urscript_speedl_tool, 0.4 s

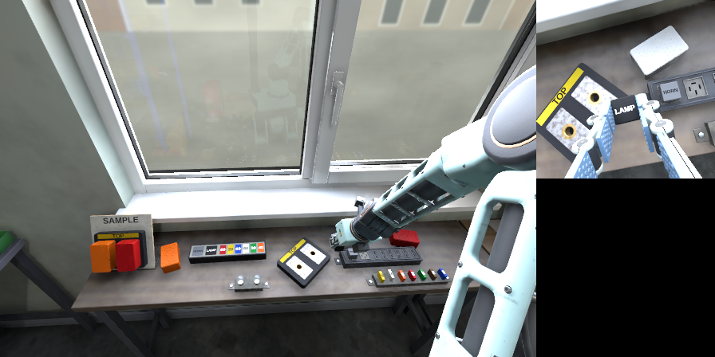R 233 631 488, -4 89 45, 100 0 9, 28. Base. Camera 777, 0 60 80, 100 0 0

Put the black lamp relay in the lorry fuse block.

speedl(in_tool([0.012, 0.218, 0.030, -0.04, -0.01, 0.07]), a=5)
rq_move(255)
set_base([0.000, 0.000, 0.000])
